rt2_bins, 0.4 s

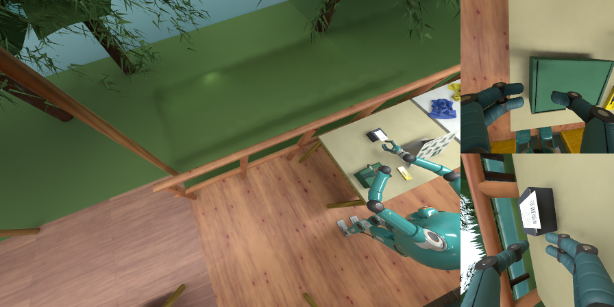R 767 -263 106, 86 -14 -48, -48 8 -88, 25, tips 0 -22 145, 12 21 146, -12 21 146. L 549 143 157, 3 -21 -98, 10 -97 21, 38, tips 0 28 130, 12 -27 130, -12 -26 130. Base. Camera 569 1366 1616, 38 -6 -92, -31 -95 -7

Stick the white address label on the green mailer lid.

0 155 101 108 123 99 130 202 128 123 129 128 131 129 128 131 129 128 128 128 128 128 128 178 128 128 128 128 128 128 128 128 128 128 128 128
